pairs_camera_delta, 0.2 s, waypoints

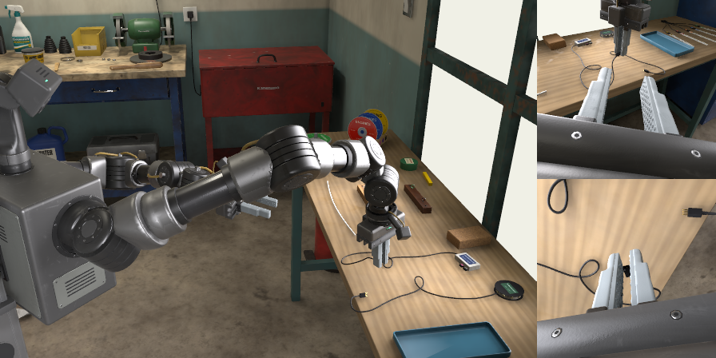R 265 192 1294, 9 86 51, -80 37 -48, 9. L 1 71 1339, 92 27 -29, -40 59 -70, 32. Camera 793, -1 -90 -43

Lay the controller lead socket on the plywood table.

R: position x=+16 y=+29 z=-6 rotation rx=-2.0 ry=+0.8 rz=+6.5 grip=-9 | L: position x=+0 y=+0 z=+0 rotation rx=+0.0 ry=+0.1 rz=+0.0
